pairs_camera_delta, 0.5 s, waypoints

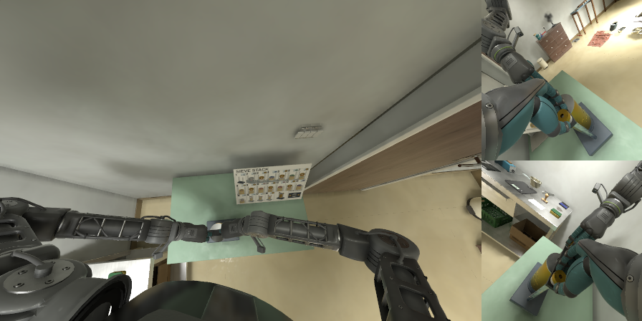R -41 317 718, -1 37 93, -99 12 -6, 23, tips 13 27 124, 24 65 125, 6 65 125, -10 43 56. L -174 330 714, 0 35 94, -99 -10 4, 23, tips 16 -28 124, 24 -66 125, 6 -67 126, -11 -43 56. Base. Head 14 69. Camera 1848, 0 -36 -93

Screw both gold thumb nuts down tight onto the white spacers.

R: position x=+0 y=+2 z=-1 rotation rx=-0.1 ry=+13.7 rz=+34.0 grip=-15 thumb thumb_x=+4 thumb_y=+5 thumb_z=-1 index index_x=-1 index_y=-4 index_z=-1 middle middle_x=+0 middle_y=-2 middle_z=-1 ring ring_x=+0 ring_y=-1 ring_z=+2 | L: position x=+1 y=-1 z=+1 rotation rx=+0.1 ry=+12.9 rz=+34.2 grip=-15 thumb thumb_x=-1 thumb_y=-13 thumb_z=-4 index index_x=-2 index_y=+8 index_z=-2 middle middle_x=+0 middle_y=+8 middle_z=-3 ring ring_x=+0 ring_y=+0 ring_z=+0 | base forward=+0 left=+0 turn_left=+0.0
